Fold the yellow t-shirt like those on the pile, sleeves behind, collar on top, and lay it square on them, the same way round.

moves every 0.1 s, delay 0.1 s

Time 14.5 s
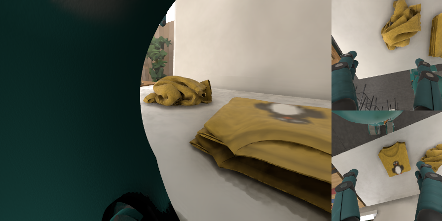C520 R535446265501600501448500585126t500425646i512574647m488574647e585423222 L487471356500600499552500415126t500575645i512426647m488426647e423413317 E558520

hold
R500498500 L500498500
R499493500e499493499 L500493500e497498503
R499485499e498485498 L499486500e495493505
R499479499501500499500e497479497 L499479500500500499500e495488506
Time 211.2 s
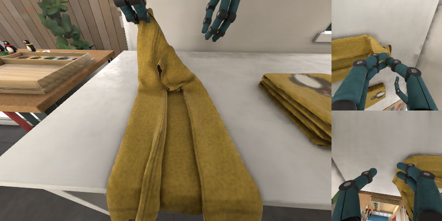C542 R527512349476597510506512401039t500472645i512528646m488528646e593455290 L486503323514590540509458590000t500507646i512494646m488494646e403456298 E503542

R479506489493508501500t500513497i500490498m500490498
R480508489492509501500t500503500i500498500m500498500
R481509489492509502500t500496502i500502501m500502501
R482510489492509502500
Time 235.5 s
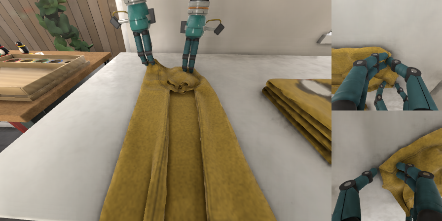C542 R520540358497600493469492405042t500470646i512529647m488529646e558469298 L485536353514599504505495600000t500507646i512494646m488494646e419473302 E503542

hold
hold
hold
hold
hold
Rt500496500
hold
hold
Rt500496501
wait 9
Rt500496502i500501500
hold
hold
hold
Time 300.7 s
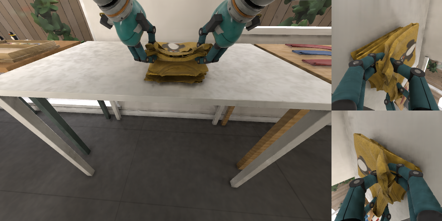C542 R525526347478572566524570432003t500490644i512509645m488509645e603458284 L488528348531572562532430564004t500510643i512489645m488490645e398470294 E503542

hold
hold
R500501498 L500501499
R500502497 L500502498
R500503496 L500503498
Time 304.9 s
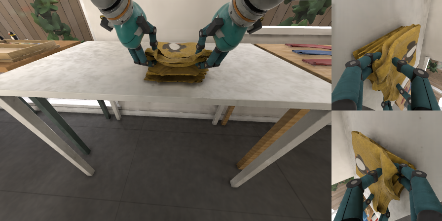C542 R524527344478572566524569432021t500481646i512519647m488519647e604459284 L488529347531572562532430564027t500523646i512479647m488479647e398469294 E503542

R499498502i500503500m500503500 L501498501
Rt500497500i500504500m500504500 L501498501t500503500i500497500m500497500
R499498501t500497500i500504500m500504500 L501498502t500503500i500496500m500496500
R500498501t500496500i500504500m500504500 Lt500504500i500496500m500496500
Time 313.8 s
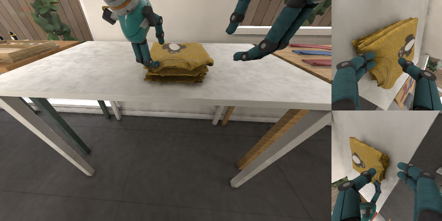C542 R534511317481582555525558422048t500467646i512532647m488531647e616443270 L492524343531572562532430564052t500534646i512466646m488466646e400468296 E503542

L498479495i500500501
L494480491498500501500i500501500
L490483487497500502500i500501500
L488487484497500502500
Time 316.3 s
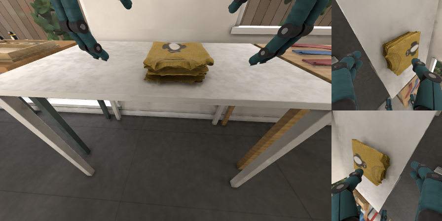C542 R537505316483583552525555420121t500429646i512567648m488568647e618439267 L471506320523583550535445576124t500571646i512430647m488430647e383449283 E503542

R506486498t500497499 L494486499498499501500e496485494
R505486498498501499500 L494486498e496490494
R506488498 L493487498498499501500m500499500
R506486498498500499500 L493486499498499501500
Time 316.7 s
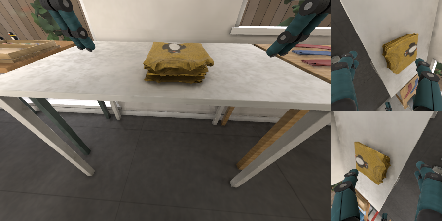C542 R540499315485585550524553419126t500425645i512574647m488573647e619435263 L468500319522585548535447577126t500576645i512427646m488426646e381444280 E503542

R505487497498500499500 L494487499498500501500t500499500
R504489498498501500500 L495489499
R503492499 L497492499499499500500
R502496500
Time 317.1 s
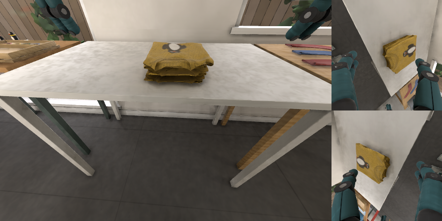C542 R542494314486586548524550417126t500424645i512574647m488574647e620433261 L466495319521586546535449579126t500575645i512426646m488426646e380442278 E503542

L499499500
hold
L500500500
hold
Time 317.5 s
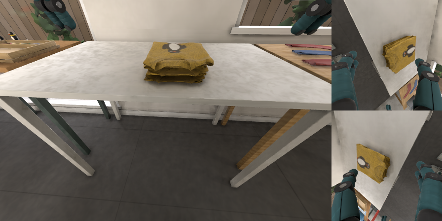C542 R542494314486586548524550417126t500424645i512574647m488574647e620433260 L466494319520587546534450579126t500575645i512426646m488426646e380441278 E503542

hold
hold
hold
hold
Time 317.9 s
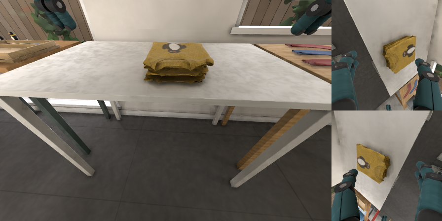C542 R542494314486586548524550417126t500424645i512574647m488574647e620433260 L466494319520587546534450579126t500575645i512426646m488426646e380442278 E503542

hold
hold
hold
hold
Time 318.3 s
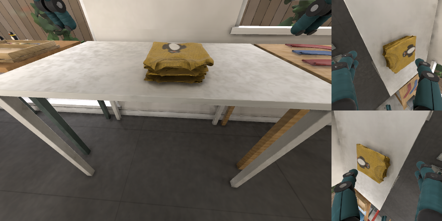C542 R542494314486586548524550417126t500424645i512574647m488574647e620433260 L466494319520587546534450579126t500575645i512426646m488426646e380442278 E503542

done
